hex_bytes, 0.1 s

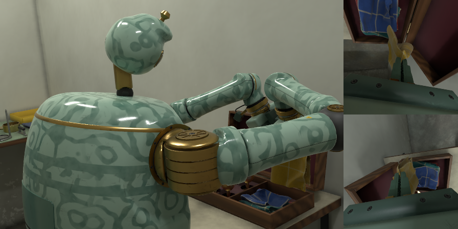R 340 385 1156, 29 94 20, -73 35 -59, 3. L 299 382 1211, 46 88 -9, 74 -33 59, 3. Base. Camera 586, -2 21 98, 100 8 0

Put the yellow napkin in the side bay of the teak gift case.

79780080E8077FB7FEF288647FE7E37E8802808F27800800800
